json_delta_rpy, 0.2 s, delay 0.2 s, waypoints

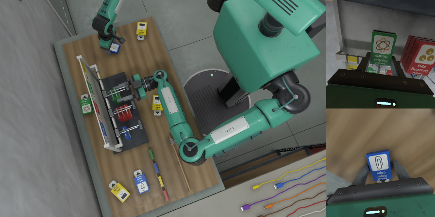R 564 -422 901, 1 -1 -100, 68 73 0, 68. L 635 -120 1024, 99 -11 -1, 11 99 3, 51. Base. Camera 596 251 2051, -11 -21 -97, -90 44 1

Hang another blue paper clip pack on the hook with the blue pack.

{"right": {"position": {"x": -0.3, "y": 0.3, "z": -0.1}, "grip": 0.44}, "left": {"position": {"x": -0.5, "y": -0.1, "z": 0.0}, "grip": 0.62}, "base": {"forward": 0.4, "left": 0.7, "turn_left": 0.0}}
